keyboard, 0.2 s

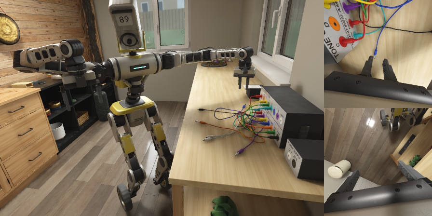R -320 247 683, 0 100 0, 85 0 53, 110. L 476 352 1097, 9 99 12, -83 1 56, 29. Base. Camera 507, -2 38 92, 100 6 0

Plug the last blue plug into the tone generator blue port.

L> d15 f8 w12 i6 l4
